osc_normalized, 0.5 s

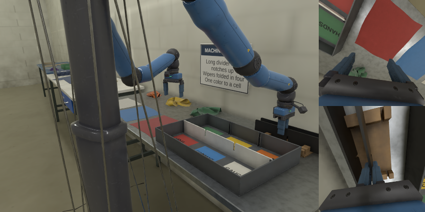R 600 -418 57, 1 -1 -100, -93 36 -1, 10. L 561 159 186, 0 0 -100, 0 100 0, 94. Base. Camera -548 -556 512, 77 57 -29, 58 -81 -5

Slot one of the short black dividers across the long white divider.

[0.003, 0.000, 0.065, 0.000, 0.000, 0.000, 1.00, 0.000, 0.000, 0.000, 0.000, 0.000, 0.000, -1.00, 0.000, 0.000, 0.000]
